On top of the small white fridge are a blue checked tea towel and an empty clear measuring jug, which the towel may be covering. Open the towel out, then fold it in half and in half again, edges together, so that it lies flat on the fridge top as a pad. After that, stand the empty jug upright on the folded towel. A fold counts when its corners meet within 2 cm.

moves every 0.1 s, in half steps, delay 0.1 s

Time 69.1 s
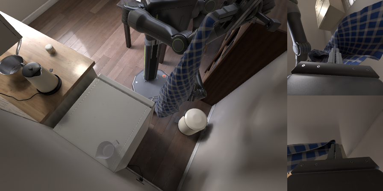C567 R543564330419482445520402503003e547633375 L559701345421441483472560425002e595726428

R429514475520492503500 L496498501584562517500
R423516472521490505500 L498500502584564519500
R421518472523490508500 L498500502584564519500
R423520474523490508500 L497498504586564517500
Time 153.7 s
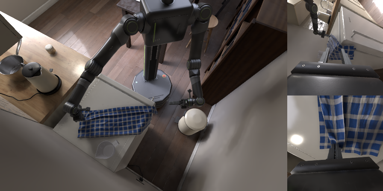C567 R391774324500600500523500403002e424703389 L553761348401516501515595526037e601735419

R503500505
R503496507
R505492509
R506492513
R507492521
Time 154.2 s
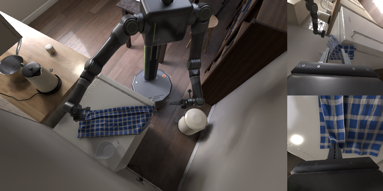C567 R392773325500600500523500403002e422703391 L552761348401516501516595526037e601735419

R506496525
R505498523
R504502513
R504504503
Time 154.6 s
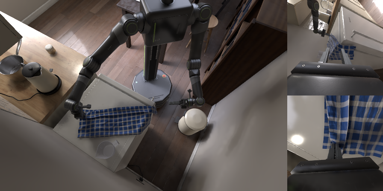C567 R392773329500600500523500403002e419704396 L552761348401516501515595526037e601735419

hold
R504500501500500500539
hold
hold
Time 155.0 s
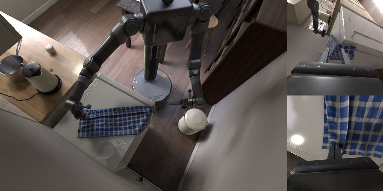C567 R393773329500600500523500403002e420704396 L553761348401516501515595526037e601735419

hold
hold
hold
hold
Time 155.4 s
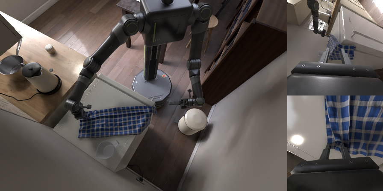C567 R393774329500600500523500403041e420705396 L553761348401516501516595526037e601735419

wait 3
R502500500500500500493
R502500498500500500490
R505500495500500502490
R505500495500502502490
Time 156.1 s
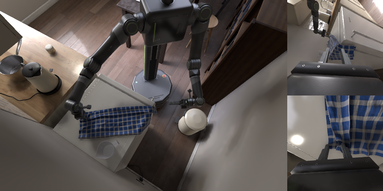C567 R393774328501600500524500403037e420704395 L553761348401516501515595526037e601735419

R505500495500502500487
R505500495500500500483
R505500495
R505500495500500500495
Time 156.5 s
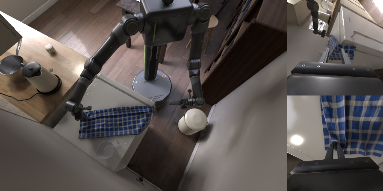C567 R393774326500600500523500403011e422704392 L553761348401516501515595526037e601735419

R505500495500500500495
R505506497
hold
hold
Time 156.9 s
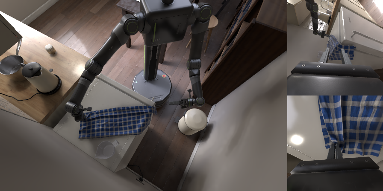C567 R394773324500600500523500403003e423704390 L553761348401516501515595526037e601735419

R504502503
hold
hold
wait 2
R503492507
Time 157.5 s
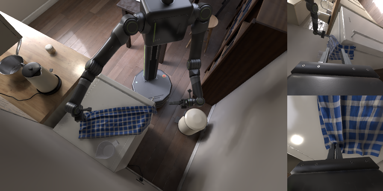C567 R394773324500600500523500403003e424704390 L553761348401516501515595526037e601735419

R504482511
R502478512
R502478512
hold
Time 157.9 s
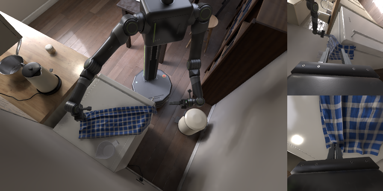C567 R394771325500600500523500403003e421704393 L552761348401516501516595526037e601735419

R501494504
hold
hold
hold
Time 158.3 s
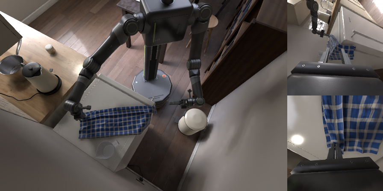C567 R394770326500600500523500403003e420703394 L553761348401516501515595526037e601735419

R498492514
R496488524
R496488528
R494490523
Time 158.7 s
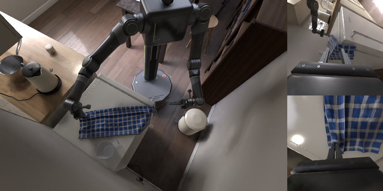C567 R393768329500600500523500403003e417703398 L553761348401516501516595526037e601735419

R498494514
hold
hold
hold
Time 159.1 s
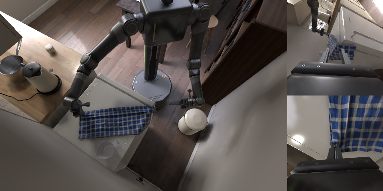C567 R392768331500600500523500403003e416702400 L552761348401516501515595526037e601735419

hold
R509504507
R515512510
R515516508
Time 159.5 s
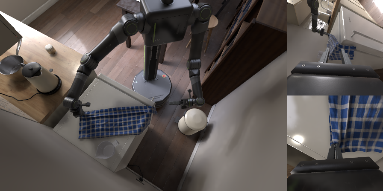C567 R393769331500600500523500403003e416703401 L553761348401516501516595526037e601735419

R511516506
R507514505
R503510505
R502506502
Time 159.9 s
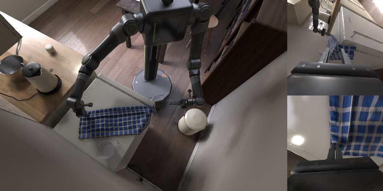C567 R395772332500600500523500403003e417705401 L553761348401516501515595526037e601735419

R502506502
R501506504
R499504504
R495502503
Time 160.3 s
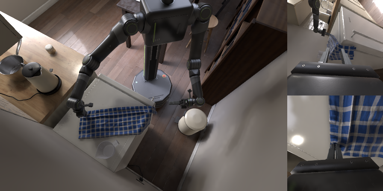C567 R395774332500600500523500403003e417705401 L553761348401516501515595526037e601735419

R491500503
R490500502
R491502503
R491500503
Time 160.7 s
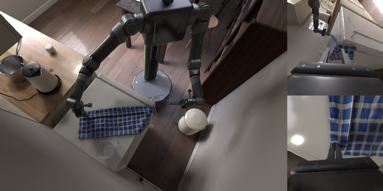C567 R393774332500600500523500403003e418705400 L553761348401516501515595526037e601735419

R493500503
R497498504
R499496504500500500529
R499496504
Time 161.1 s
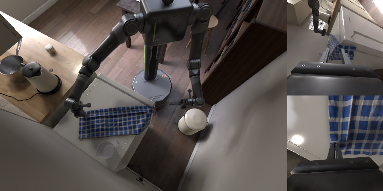C567 R392773331500600500523500403003e418704399 L553761348401516501515595526037e601735419

hold
hold
hold
hold
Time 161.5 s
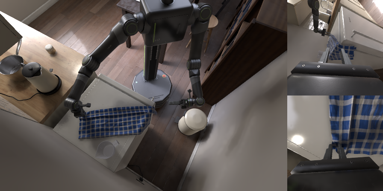C567 R391773332500600500523500403032e418704399 L552761348401516501516595526037e601735419

R502494502
R502488502
R504478503
R502470502
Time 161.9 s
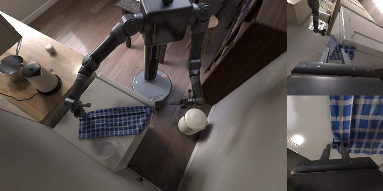C567 R391772331500600500523500403032e417704399 L552761348401516501515595526037e601735419

R502464500
R503462496
R501464496
R502476498
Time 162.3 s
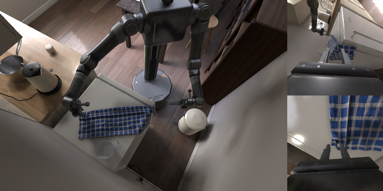C567 R391765330500600500523500403032e415700400 L553761348401516501515595526037e601735419

hold
hold
hold
R522496501500502498503
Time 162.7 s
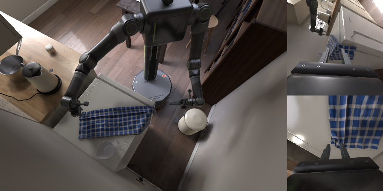C567 R392763330500600500523500403032e414700400 L553761348401516501516595526037e601735419

R548492501501502494505
R575490501499502492500
R595492502501504492500
R603494504502504490500
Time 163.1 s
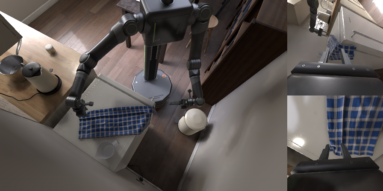C567 R407762330505600501521500402037e415703402 L552761348401516501515595526037e601735419

R607496504502504490500
R607498504502504490500
R607500504502504490500
R607500502502504490503
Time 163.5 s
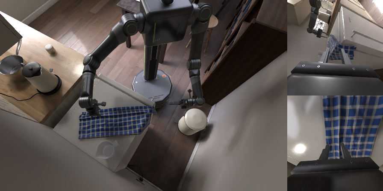C567 R430762330512599502518500402037e419709403 L553761348401516501515595526037e601735419

R605498502502504490500
R601498503501504492500
R594498504501502492500
R572498503501502492500
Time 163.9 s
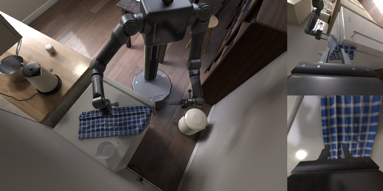C567 R452762331518598503515500401040e428718401 L553761348401516501515595526037e601735419

R548498503
R522498503
R506498503
hold
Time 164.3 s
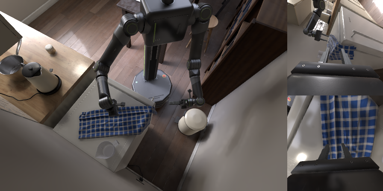C567 R458762331520598503515500401040e431720400 L552761348401516501516595526037e601735419

R502498502
R504500503
R508510501499502504500
R514522502499504508503
R518528503498504510500
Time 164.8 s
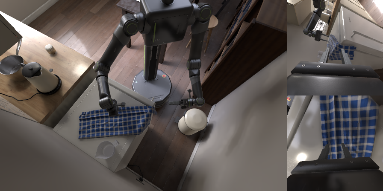C567 R459763331519598503514500401040e432721400 L552761348401516501515595526037e601735419

R518530503498504510500
R514526502499502508500
R508520503
R504516503
